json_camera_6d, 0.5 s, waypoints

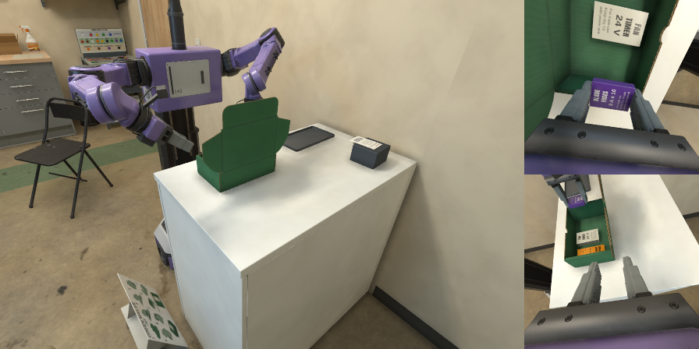R -216 -87 750, 57 33 75, 61 44 -66, 36. L -34 -144 1045, -3 85 53, -62 -43 65, 59. Base. Camera 1442, 4 -85 -52
{"right": {"position": [-0.216, -0.087, 0.750], "rotation": [0.545, -0.837, -0.045, 0.613, 0.435, -0.659], "gripper": 0.036}, "left": {"position": [-0.034, -0.144, 1.045], "rotation": [-0.781, 0.311, -0.541, -0.623, -0.433, 0.651], "gripper": 0.059}, "base": [0.000, 0.000, 0.000]}

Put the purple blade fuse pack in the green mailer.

{"right": {"position": [-0.216, -0.088, 0.750], "rotation": [0.545, -0.837, -0.044, 0.613, 0.434, -0.659], "gripper": 0.036}, "left": {"position": [-0.052, -0.055, 1.079], "rotation": [-0.780, 0.304, -0.547, -0.625, -0.431, 0.651], "gripper": 0.056}, "base": [0.000, 0.000, 0.000]}
